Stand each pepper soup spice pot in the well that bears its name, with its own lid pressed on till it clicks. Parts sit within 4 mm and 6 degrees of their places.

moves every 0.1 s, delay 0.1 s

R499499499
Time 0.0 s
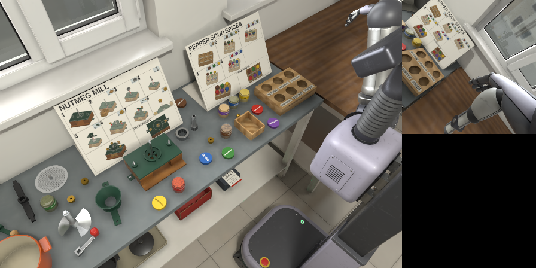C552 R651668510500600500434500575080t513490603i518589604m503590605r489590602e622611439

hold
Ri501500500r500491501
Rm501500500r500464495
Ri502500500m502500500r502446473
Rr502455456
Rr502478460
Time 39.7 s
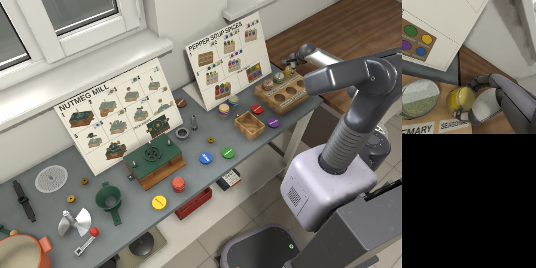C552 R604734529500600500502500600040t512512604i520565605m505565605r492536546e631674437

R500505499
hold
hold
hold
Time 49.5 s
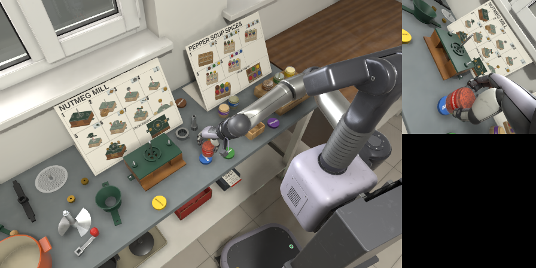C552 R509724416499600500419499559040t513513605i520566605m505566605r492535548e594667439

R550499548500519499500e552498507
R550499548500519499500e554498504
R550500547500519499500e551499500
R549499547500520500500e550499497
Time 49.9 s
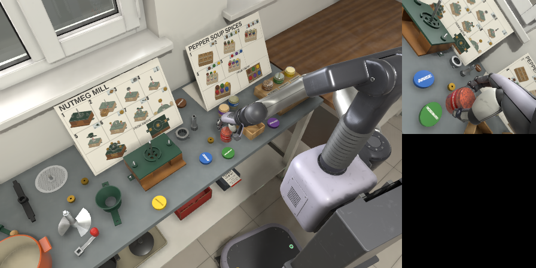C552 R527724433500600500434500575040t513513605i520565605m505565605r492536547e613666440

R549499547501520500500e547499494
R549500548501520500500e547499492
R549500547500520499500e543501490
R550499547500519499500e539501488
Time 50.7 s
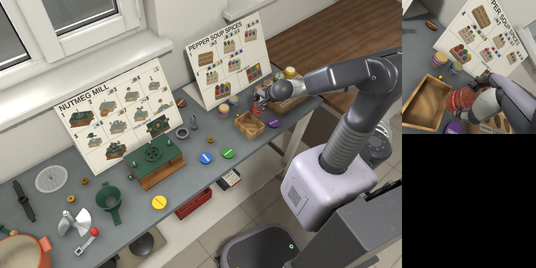C552 R562724467500600499476501597040t513513605i520565605m505565605r492536547e642667433

R549499547501517499500
R547501546501515499500
R545503543501514500500
R537505536500511500500
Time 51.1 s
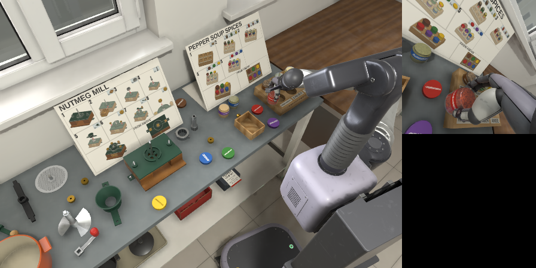C552 R579725483500600500494500600040t513513605i520565605m505565605r492536547e648667429

R528508526500508500500
R516508515500505500500
R508505507
hold
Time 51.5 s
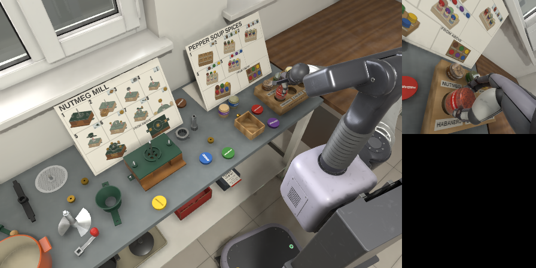C552 R586728490500600499502501600040t513513605i520565605m505565605r492536547e650668428

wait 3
Rt502535488
R498498499
R498498498
hold
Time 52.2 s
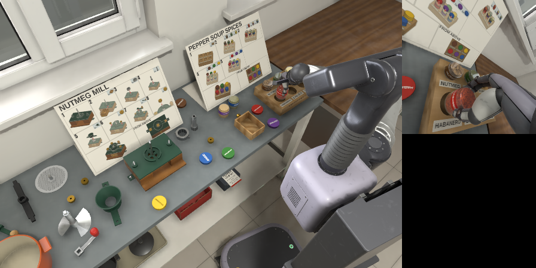C552 R586728490500600500502500600040t512513605i520565605m505565605r492536547e650668428

hold
R499499499
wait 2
R499500500
R498502500e499504501
R498504500e499504501
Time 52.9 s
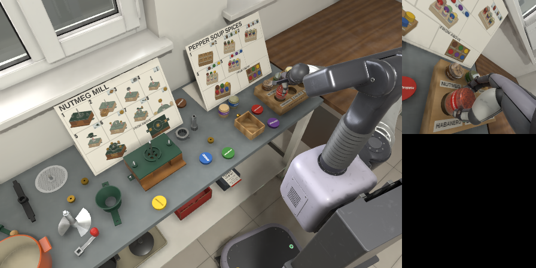C552 R586728490500600500502500600040t512513605i520565605m505565605r492536547e650668428

R498506500e499505501
R499506500
R499506499
R500506499
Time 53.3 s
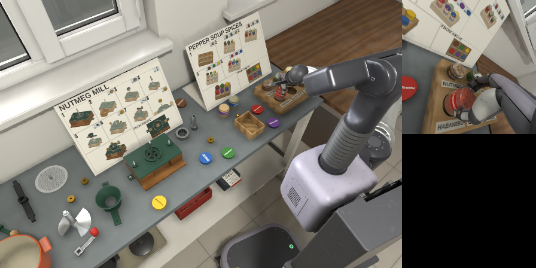C552 R586730490500600500502500600040t512513605i520565605m505565605r492536547e649669429

R500506499
R500506499
R499505499
R499506499
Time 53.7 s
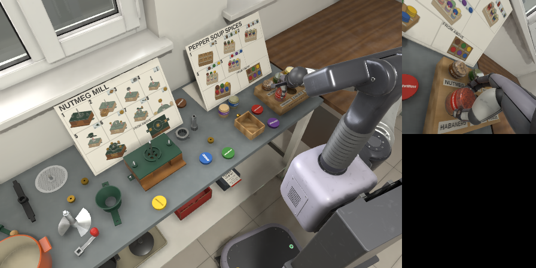C552 R586732490500600500502500600040t512513605i520565605m505565605r492536547e649670429

R499506499
R500506499
R500506499
R500505499
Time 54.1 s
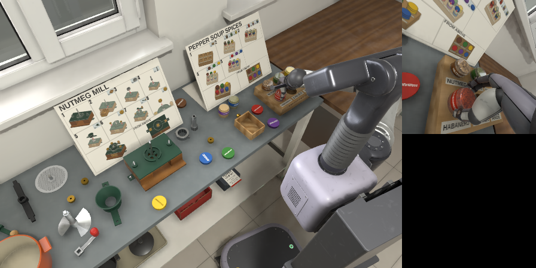C552 R586735490500600500502500600040t512513605i520565605m505565605r492536547e648671429

hold
hold
R499499499t501530492i498485497m500484496
Rt500512499i499494500m500494499
R499498499t500499500i500501500m500501500
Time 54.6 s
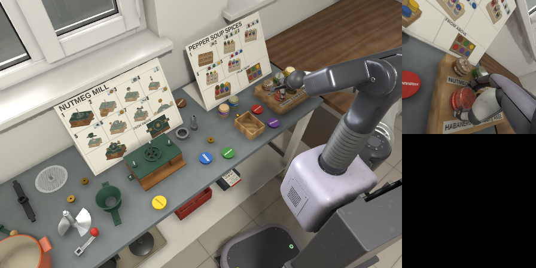C552 R586736490500600500502500600040t512512605i520565605m504566605r492536547e648671429

R499496499t500498500i500502500m500502500
R499490499t501498500i500503500m500503500
R496483499501499500500t500497500i500504500m500504500
R486474496501497500500t501489499i500510500m500510500r500499503
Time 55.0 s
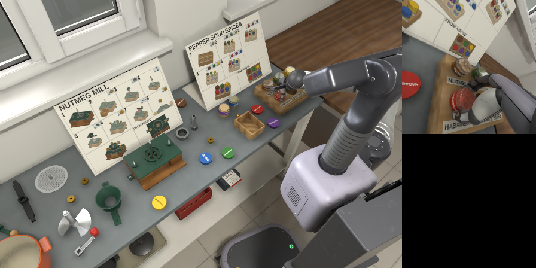C552 R585734490500600500502500600046t512509605i520568606m504568606r492536547e649670429

R473471493500495500500t500488500i500511500m501512500r500499504
R457476490500491499500t500492500m501508500r500500505
R444486487500488499500r500499505e470497516
R437494485500485500500t500501500r500499504
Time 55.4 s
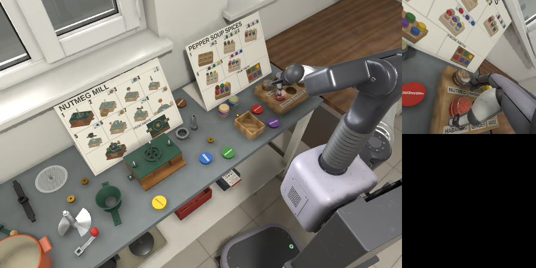C552 R575725488500600500495500600068t512498605i520579606m505579606r492535551e642667433

R435498484500484500500r500499503
R434499484500483500500
R434500484500482500500
R435502484500482500500
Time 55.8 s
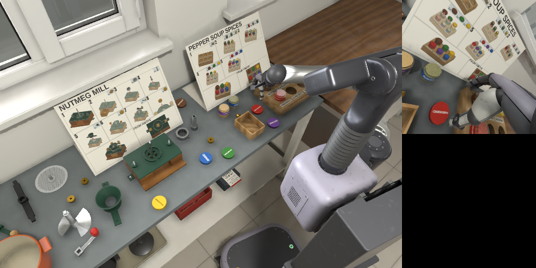C552 R553725483501600500476500597067t512499605i520579606m505579606r492534555e628666438

R436504484500483501500e454506508
R441509485500485501500
R447513486500488501500
R462516490500492500500
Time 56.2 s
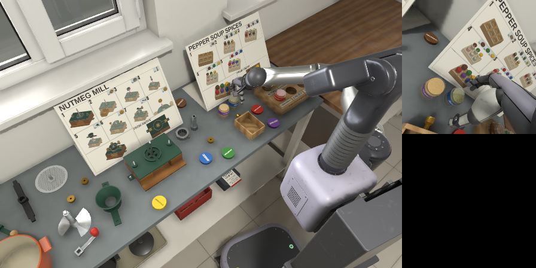C552 R531727478500600500457500590067t512499605i520579606m505579606r492534555e612669440

R477516493501495500500
R490511497
hold
hold
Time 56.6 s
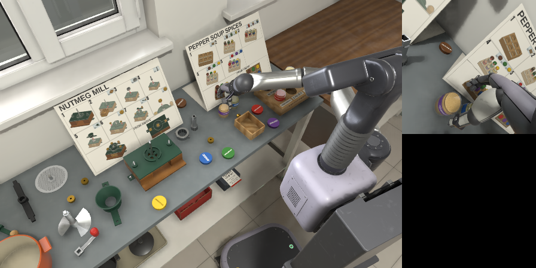C552 R523732477500600500452500588067t512499605i520579606m505579606r492534555e607671440

hold
R500506498
R500514498
R500522498
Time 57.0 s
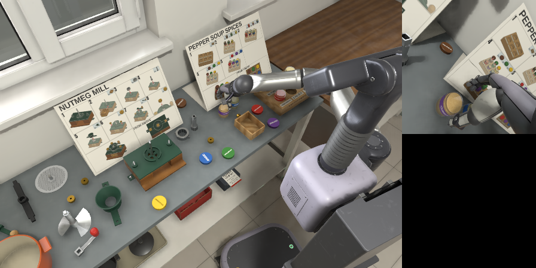C552 R523734476500600500452500588067t512499605i520579606m505579606r492534555e607672440

R500524498
R500521499
R500516499
R500509499
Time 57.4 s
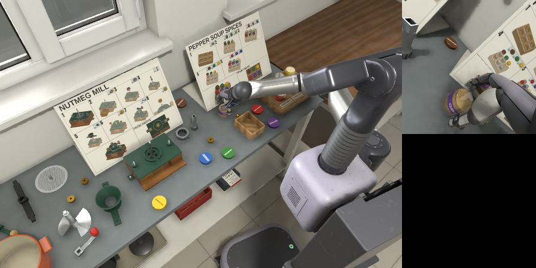C552 R523742476500600500452500588067t512499605i520579606m505579606r492534555e606675440

hold
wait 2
Rt500507500i500493500m500492500
Rt500511500i500490500m500489500
Rt500511500i500490500m500489500
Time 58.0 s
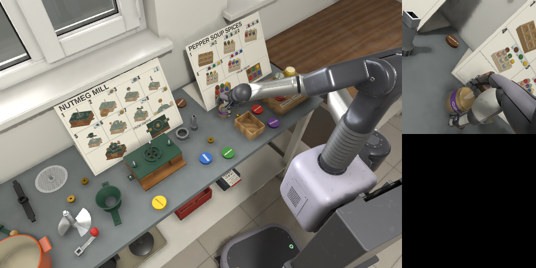C552 R523743476500600500452500588061t512502605i520576606m505576606r492534555e605675440

Rt500510500i500490500m500488500
Rt500510500i500489500m500489500
Rt500499500i500496500m500499500
Rt501514498i499496499m500494498r500500499
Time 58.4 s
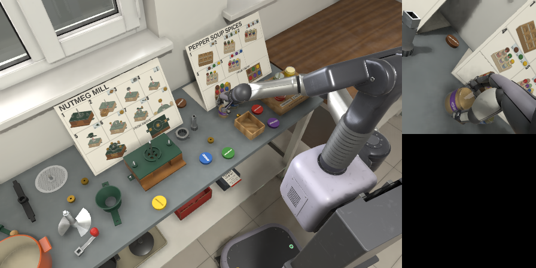C552 R523743476500600500452500588043t512510605i520565606m505565606r492534555e605675440

Rt503530492i498490497m499488495r500500498
Rt504540486i498484496m499482493
Rt503538487i498483496r500500498
R499495499t503539486i498478495m500478492r500500498e501501500
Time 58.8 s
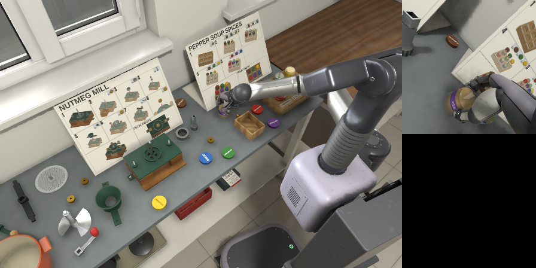C552 R523743476500600500452500588040t513513604i520566605m504566605r492534553e605675440

R500487499t503538486r500500498e504499500
R501474500r500500498
R504460500500501500500
R509449502i499479495r500500498
